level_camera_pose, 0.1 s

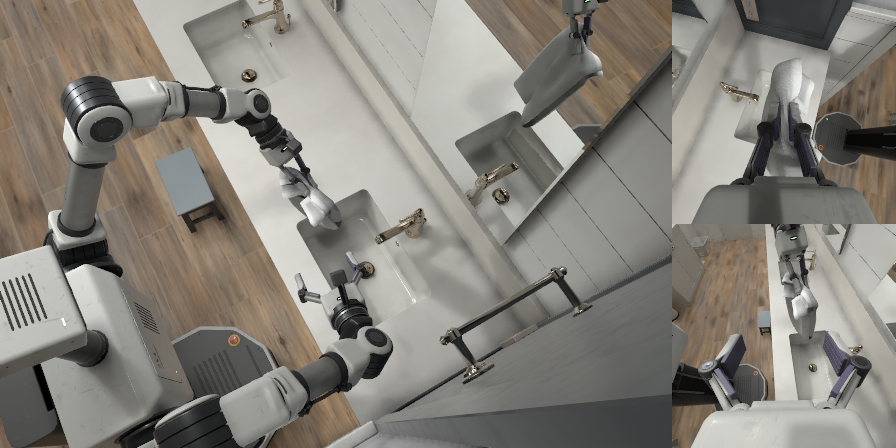R -39 1002 295, -37 44 82, 91 0 41, 96. L -81 1096 514, 52 68 -52, -72 2 -69, 9. Camera 1518, -1 93 36, 100 1 0
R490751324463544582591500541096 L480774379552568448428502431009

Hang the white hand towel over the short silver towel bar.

L480763370542567439417501444006
